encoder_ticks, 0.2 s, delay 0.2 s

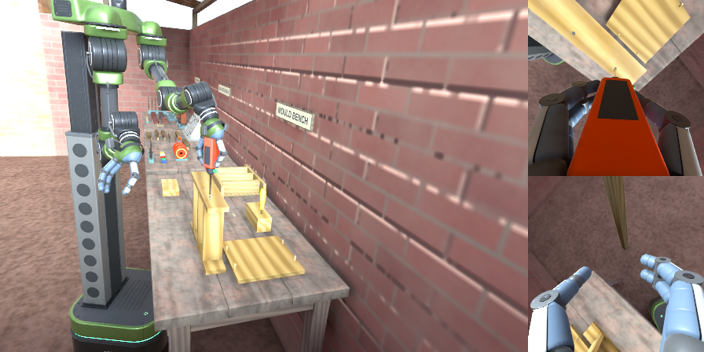R joints 55 -12 138 0 -69 135, 262 -589 359, -14 -59 -80, -92 37 -11, 70, tips 0 -44 146, 12 42 147, -12 43 147. L joints -57 60 46 -17 -69 -154, 509 -393 409, 0 -1 -100, 85 -53 1, 35, tips 0 25 144, 12 -27 145, -12 -27 146. Torso joints 749. Base. Camera 723 -1503 745, -2 95 -31, 100 5 8
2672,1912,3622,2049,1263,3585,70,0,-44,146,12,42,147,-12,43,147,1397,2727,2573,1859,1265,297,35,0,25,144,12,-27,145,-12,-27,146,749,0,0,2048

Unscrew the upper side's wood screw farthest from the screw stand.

2671,1916,3620,2048,1260,3586,70,0,-44,146,12,43,147,-12,43,147,1397,2719,2563,1855,1281,307,21,0,-6,129,12,-1,137,-12,1,137,748,0,0,2048
